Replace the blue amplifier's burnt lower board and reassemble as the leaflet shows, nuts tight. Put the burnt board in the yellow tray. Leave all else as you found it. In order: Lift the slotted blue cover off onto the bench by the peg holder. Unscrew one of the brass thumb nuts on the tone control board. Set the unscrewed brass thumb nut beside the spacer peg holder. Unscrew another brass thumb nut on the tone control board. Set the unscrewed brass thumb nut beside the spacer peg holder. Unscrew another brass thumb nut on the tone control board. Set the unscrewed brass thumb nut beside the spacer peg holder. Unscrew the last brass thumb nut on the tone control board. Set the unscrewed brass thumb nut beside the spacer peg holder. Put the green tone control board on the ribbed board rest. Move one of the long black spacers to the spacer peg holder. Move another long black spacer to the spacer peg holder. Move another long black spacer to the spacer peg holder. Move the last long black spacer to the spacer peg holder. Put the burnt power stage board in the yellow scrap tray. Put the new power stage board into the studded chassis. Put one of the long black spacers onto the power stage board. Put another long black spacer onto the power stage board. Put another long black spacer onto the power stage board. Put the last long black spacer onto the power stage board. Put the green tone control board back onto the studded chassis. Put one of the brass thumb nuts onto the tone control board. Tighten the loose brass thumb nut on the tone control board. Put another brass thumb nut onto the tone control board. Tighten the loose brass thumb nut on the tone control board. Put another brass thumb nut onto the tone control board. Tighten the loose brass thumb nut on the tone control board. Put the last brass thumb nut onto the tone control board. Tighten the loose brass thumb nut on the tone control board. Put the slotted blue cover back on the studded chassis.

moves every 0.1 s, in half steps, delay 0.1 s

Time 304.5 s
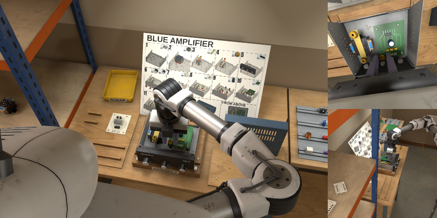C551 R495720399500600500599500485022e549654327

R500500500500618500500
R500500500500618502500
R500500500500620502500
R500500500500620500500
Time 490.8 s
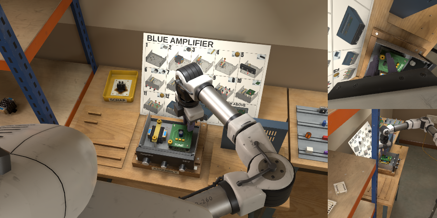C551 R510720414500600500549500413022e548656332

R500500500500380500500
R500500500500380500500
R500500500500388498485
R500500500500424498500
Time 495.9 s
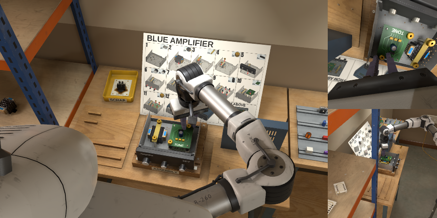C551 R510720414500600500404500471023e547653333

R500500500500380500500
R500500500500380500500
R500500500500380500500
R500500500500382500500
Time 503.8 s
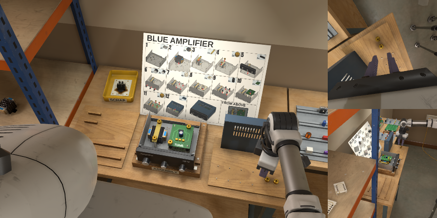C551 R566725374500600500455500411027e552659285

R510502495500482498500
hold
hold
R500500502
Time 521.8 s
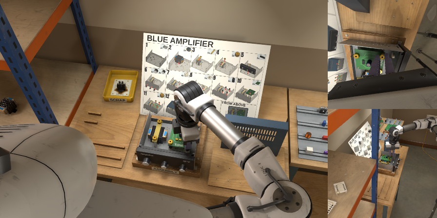C551 R509720396500600500515500401014e552656317

R502500498500618500500e500498498
R502500498498620500500
R502500496498620500500
R500500496498620500500
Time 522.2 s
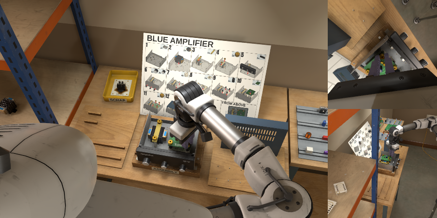C551 R509720396500600500424500435014e552655317

R500500496498620500500
R500500496498620500500e500496500
R500500496498618502500
R500500496498618502500
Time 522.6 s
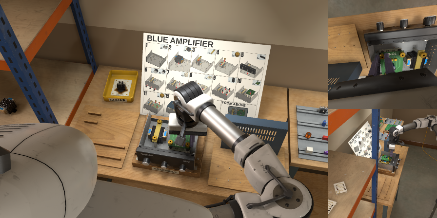C551 R509720396500600501402500519014e552653317

R500500496498620502500
R498500496498620500500
R498500496500620500500
R498500496500618502500e498494500
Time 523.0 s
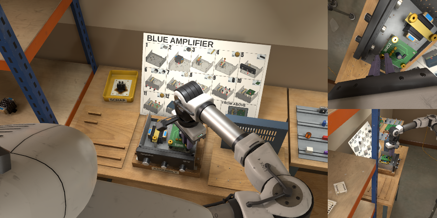C551 R509720396500600500444500583014e552651317

R498500498498618502500
R498500498498612502510
R498500498500578502509
hold
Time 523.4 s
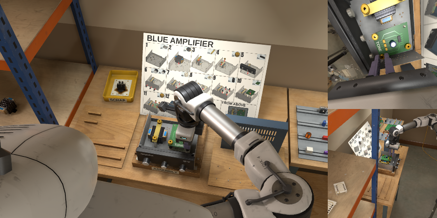C551 R509720396500600500529500596014e551649317

R498500498500464500500
R498500498500408498500e502518502
R500500500500384498500
R500502502500380500500
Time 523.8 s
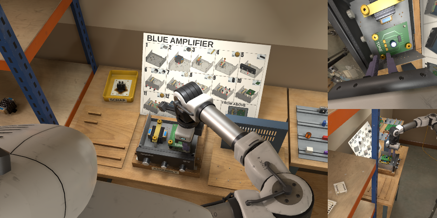C551 R509720395500600500521500598023e551650317

R502500500500380500500
R500500500500382500500
R500500500500382498500
R500500500500380498500
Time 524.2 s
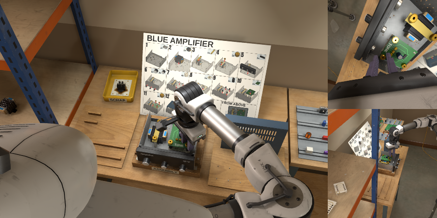C551 R509720395500600500436500577023e552652317

R500500500500380500500
R500500500500380500500e502516498
R500500500500380500500
R500500500500382500500
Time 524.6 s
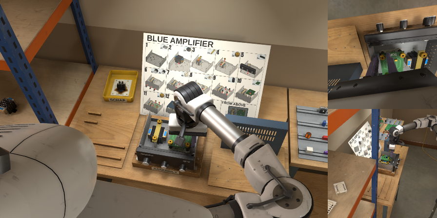C551 R509720396500600500400500498023e552654317

R500500500500382500500
R500500500500380500500
R500500500500380500500
R500500500500382500500
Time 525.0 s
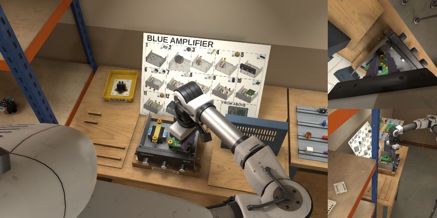C551 R509720395500600500439500420023e552655317

R500500500500382500500
R500500500500380500500e502514498
R500500500500380500500
R500500500502380500500
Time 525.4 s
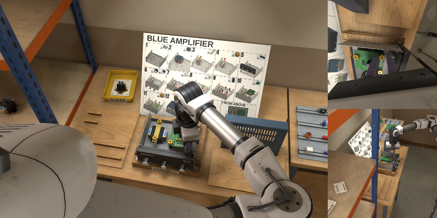C551 R509720395500600500524500403023e552657317

R500500500502380500500
R500500500500382498500
R500500500500382498500
R500500500500388500484e500508500
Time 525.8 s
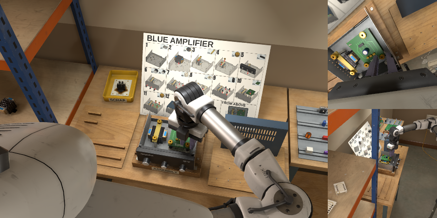C551 R509720395500600500591500459023e552658316

R500500500500422500500
R500500500500462500500
R500500500500486500500
hold
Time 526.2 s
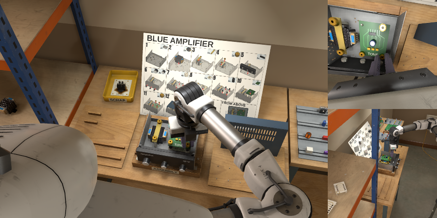C551 R509720396500600500599500516014e552659316

hold
hold
hold
R500500500500550500500
R500500500500600500500
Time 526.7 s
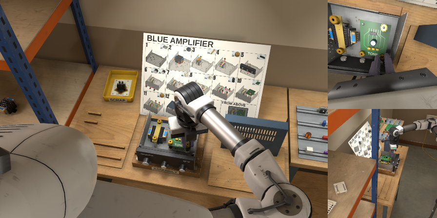C551 R509720396500600500599500513013e552659316

R500500500500618500500
R500500500500618500500
R500500500500620502500e500502500
R502500500500620502500
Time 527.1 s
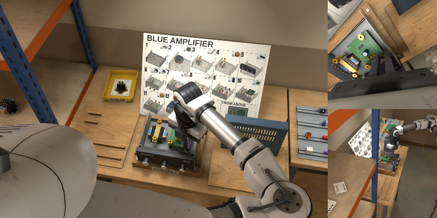C551 R509720396500600500574500432013e552657317

R502500500500620502500
R502500500500620500500
R502500498500618500500
R502500498500618500500
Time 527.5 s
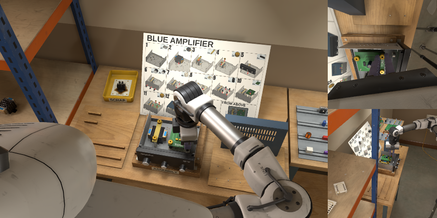C551 R509720396500600500493500400013e552656317

R502500498500620500500
R502500498500620500500e500498498
R502500496498620500500
R502500496498620500500
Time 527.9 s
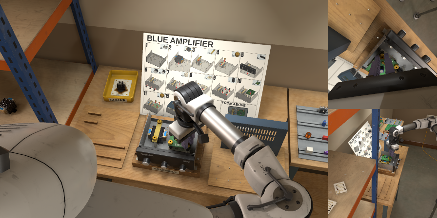C551 R509720396500600500424500435013e552655317

R500500496498620500500
R500500496498618500500
R500500496498618502500e500496498
R500500496500620502500
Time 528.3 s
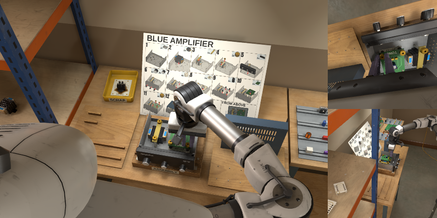C551 R509720396500600500402500519013e552653317

R498500496498620502500
R498500496498620502500
R498500496498618502500e500494498
R498500496500618502500
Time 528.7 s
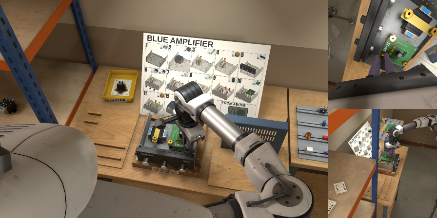C551 R509720396500600500464500593013e552651317

R498500498500620502500
R498500498498612500510
R498500498498576500509
R498500498500530502500
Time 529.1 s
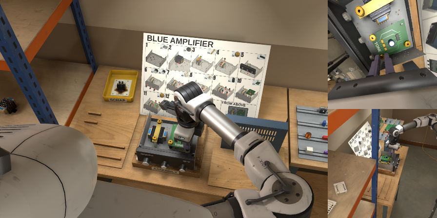C551 R509720396501600500545500589013e551649317

R498500498500464502500e502514498
R498500500500410500500
R500500502500386500500
R500500500500380500500
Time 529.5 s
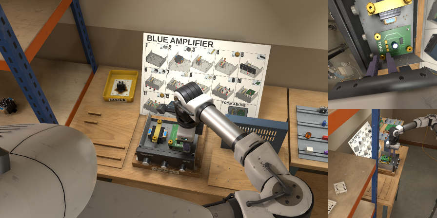C551 R509720396500600500510500600022e551650317

R500500500500380498500
R500500500502380498500
R500500500500380500500
R500500500500382500500e502516498
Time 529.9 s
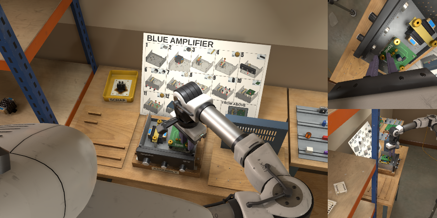C551 R509720396500600500428500569022e552652317

R500500500500382500500
R500500500500380500500
R500500500500380500500
R500500500500380500500
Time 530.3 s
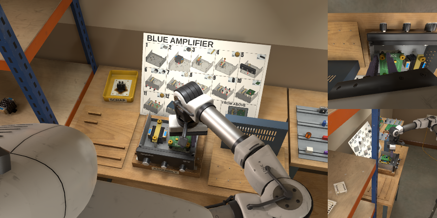C551 R509720396500600500400500498022e552654317

R500500500500380500500
R500500500502382500500
R500500500502382500500
R500500500500380500500e500510502
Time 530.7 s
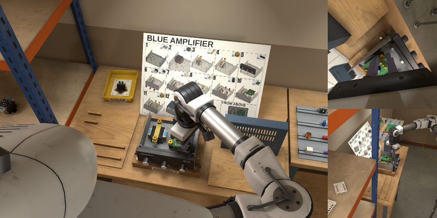C551 R509720396500600500448500414022e552655317

R500500500500380498500
R502500500500382498500
R502500500500382500500
R500500500500380500500
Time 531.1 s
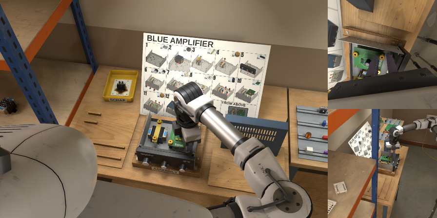C551 R509720396500600500535500406022e552656317

R500500500500380500500
R500500500500380500500e500512502
R500500500500380498500
R500500500500388498484
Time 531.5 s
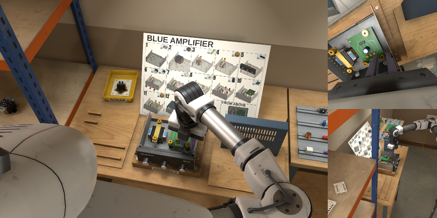C551 R509720396500600500595500469022e552658316

R500500500500424500500
hold
R500500500500536500500
R500500500500590500500
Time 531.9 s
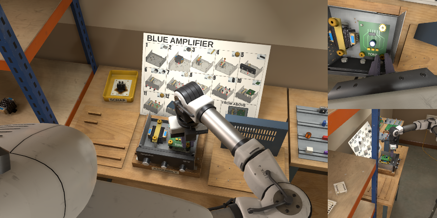C551 R509720396500600500599500514014e552658316

R500500500500614500500
R500500500500620500500e500498500
R500500500500620502500
R500500500500620502500
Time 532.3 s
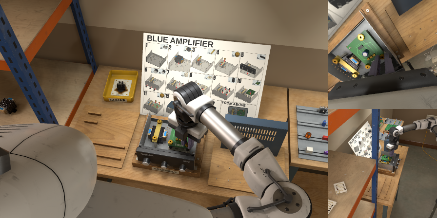C551 R509720396500600500574500432013e552657317

R502500500500620500500
R502500498500620500500e500498498
R502500498500620500500
R500500498500618500500
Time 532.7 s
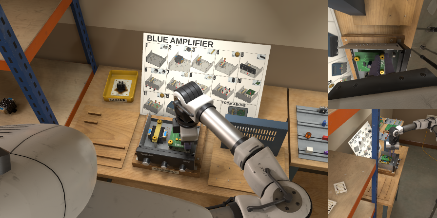C551 R509720396500600500504500400013e552656317

R500500498500618500500
R500500498500620500500
R500500498498620502500e500498500
R500500498498620502500
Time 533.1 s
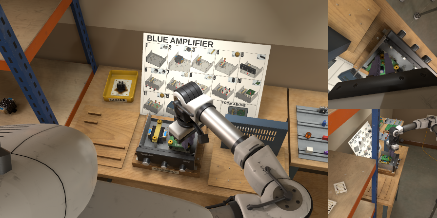C551 R509720396500600500424501435013e552655317

R500500496500620500500
R500500496500618500500
R500500496498618502500e500494498
R500500498498620502500
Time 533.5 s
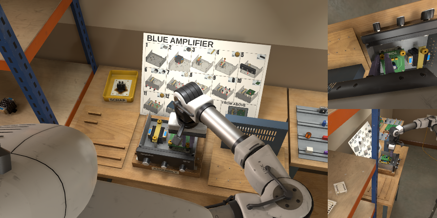C551 R509720396500600501402500519013e552653316

R500500498498620500500
R500500498498614500500e500498502
R498500498498586502500
R500500500500468500500
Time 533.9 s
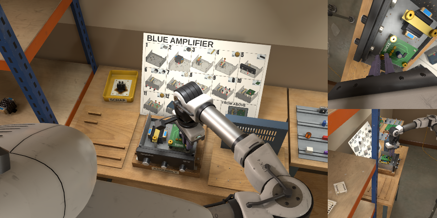C551 R509720396500600500459500591013e552652317

hold
hold
hold
hold
R500500500500544500500
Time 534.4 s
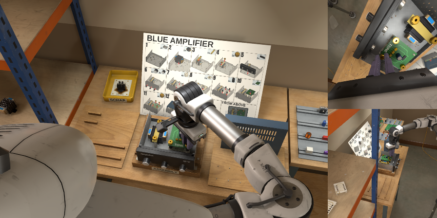C551 R509720396500600500440500580013e552653317

R500500500500590500500
R500500500500610500500
R500500500500612502500
R500500500500612502500
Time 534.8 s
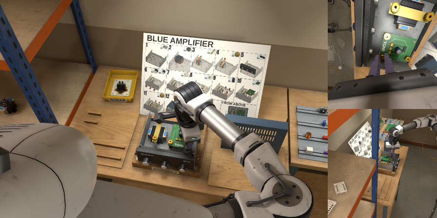C551 R509720396501600500489500599013e551651317

R500500500500604500511
R500500500500572500500
R500500500502538500500
R500500500500516500500
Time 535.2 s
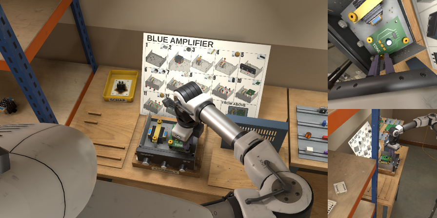C551 R509720396500600500556500583019e551649317

hold
R500500500500500500500
hold
hold
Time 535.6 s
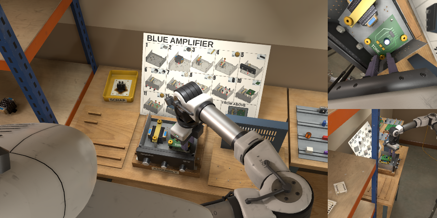C551 R509720396500600500562500579024e551648317

hold
R500494500
R500486500
R500478500
R502472500500498500500
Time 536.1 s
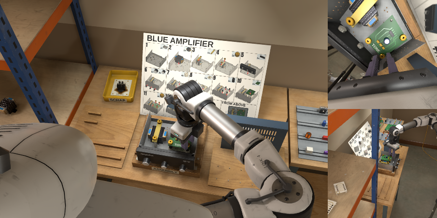C551 R509718396500600500561500579024e551648317

R508470494500486500500
R519470487500468500503
R537478474500440500500
R552490467500414500500
